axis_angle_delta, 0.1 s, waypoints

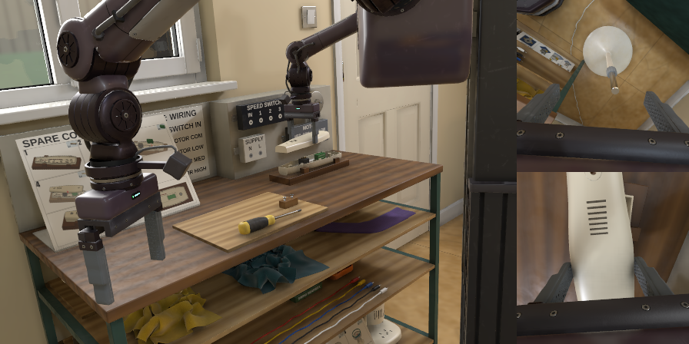R 406 -530 879, 1 0 -100, 96 -28 0, 78. L 381 480 913, 0 0 -100, 0 100 0, 110. Base. Camera 17 939 1182, 34 -90 -26, -94 -33 -8

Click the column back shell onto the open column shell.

right position: -1.2 -4.4 -3.3; rotation: -0.02 0.00 -1.00 12.7; gripper: 6.8
left position: 0.0 0.0 0.0; rotation: 0.20 -0.95 0.24 0.1
base: 0.0 0.0 0.0
